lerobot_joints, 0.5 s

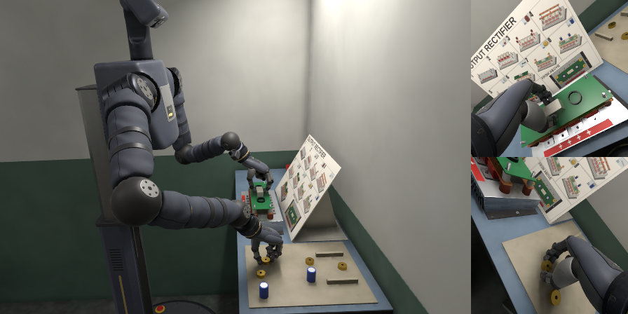R joints 27 60 -71 107 27 -31 35, 422 -228 869, 0 0 -100, 85 53 0, 22, tips 15 27 124, 24 64 126, 6 65 125, -10 40 66, -21 39 59. L joints 3 13 -38 121 -11 -85 41, 422 74 961, 1 -2 -100, -100 -2 -1, 27, tips 15 -26 124, 22 -68 126, 6 -68 125, -10 -43 56, -22 -41 51. Torso joints 868. Base. Camera 369 -1039 1475, -3 95 -32, 100 2 -4
{"right_j1.pos": 26.7, "right_j2.pos": 59.9, "right_j3.pos": -70.8, "right_j4.pos": 106.8, "right_j5.pos": 26.7, "right_j6.pos": -31.3, "right_j7.pos": 34.7, "right_grip.pos": 23, "right_thumb_x.pos": 15.5, "right_thumb_y.pos": 27.3, "right_thumb_z.pos": 124.1, "right_index_x.pos": 23.7, "right_index_y.pos": 63.8, "right_index_z.pos": 125.6, "right_middle_x.pos": 6.0, "right_middle_y.pos": 65.3, "right_middle_z.pos": 124.9, "right_ring_x.pos": -9.6, "right_ring_y.pos": 40.3, "right_ring_z.pos": 65.7, "right_little_x.pos": -20.9, "right_little_y.pos": 39.0, "right_little_z.pos": 59.5, "left_j1.pos": 2.7, "left_j2.pos": 13.4, "left_j3.pos": -37.8, "left_j4.pos": 120.9, "left_j5.pos": -11.4, "left_j6.pos": -85.2, "left_j7.pos": 40.6, "left_grip.pos": 28, "left_thumb_x.pos": 14.6, "left_thumb_y.pos": -26.0, "left_thumb_z.pos": 124.1, "left_index_x.pos": 22.4, "left_index_y.pos": -68.2, "left_index_z.pos": 125.5, "left_middle_x.pos": 6.0, "left_middle_y.pos": -68.0, "left_middle_z.pos": 125.0, "left_ring_x.pos": -10.5, "left_ring_y.pos": -43.0, "left_ring_z.pos": 56.2, "left_little_x.pos": -22.0, "left_little_y.pos": -41.4, "left_little_z.pos": 50.8, "t1.pos": 867.7, "forward.pos": 0.0, "left.pos": 0.0, "turn_left.pos": 0.0}

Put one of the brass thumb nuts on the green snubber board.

{"right_j1.pos": 27.3, "right_j2.pos": 60.7, "right_j3.pos": -70.6, "right_j4.pos": 108.8, "right_j5.pos": 27.3, "right_j6.pos": -32.7, "right_j7.pos": 34.8, "right_grip.pos": 5, "right_thumb_x.pos": 15.3, "right_thumb_y.pos": 36.0, "right_thumb_z.pos": 122.5, "right_index_x.pos": 22.9, "right_index_y.pos": 56.1, "right_index_z.pos": 124.7, "right_middle_x.pos": 6.0, "right_middle_y.pos": 60.8, "right_middle_z.pos": 124.4, "right_ring_x.pos": -9.6, "right_ring_y.pos": 40.3, "right_ring_z.pos": 64.7, "right_little_x.pos": -21.6, "right_little_y.pos": 39.1, "right_little_z.pos": 59.0, "left_j1.pos": 5.5, "left_j2.pos": 19.7, "left_j3.pos": -28.6, "left_j4.pos": 126.2, "left_j5.pos": -0.1, "left_j6.pos": -89.2, "left_j7.pos": 35.4, "left_grip.pos": 31, "left_thumb_x.pos": 14.7, "left_thumb_y.pos": -25.1, "left_thumb_z.pos": 124.2, "left_index_x.pos": 23.8, "left_index_y.pos": -68.7, "left_index_z.pos": 125.5, "left_middle_x.pos": 6.0, "left_middle_y.pos": -68.6, "left_middle_z.pos": 125.0, "left_ring_x.pos": -10.4, "left_ring_y.pos": -40.3, "left_ring_z.pos": 63.5, "left_little_x.pos": -21.3, "left_little_y.pos": -40.5, "left_little_z.pos": 57.2, "t1.pos": 868.0, "forward.pos": 0.0, "left.pos": 0.0, "turn_left.pos": 0.0}
